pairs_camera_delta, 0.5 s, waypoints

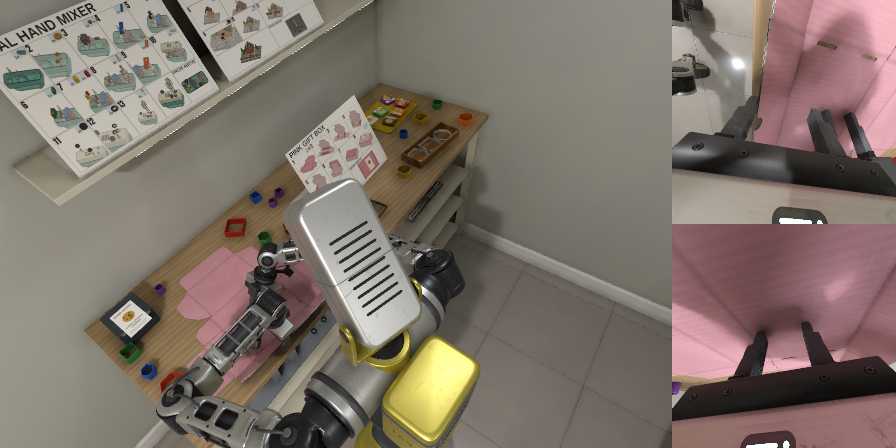R -243 272 1293, -23 87 44, 75 45 -49, 46. L -173 315 1190, -6 56 83, -75 -58 33, 66. Base. Camera 1133, -10 -66 -74

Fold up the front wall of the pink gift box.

R: position x=+2 y=+7 z=+7 rotation rx=+0.2 ry=+0.3 rz=-0.5 grip=+1 | L: position x=-51 y=-11 z=+15 rotation rx=-0.9 ry=+7.3 rz=-6.4 grip=-24 | base forward=+0 left=+0 turn_left=+0.0
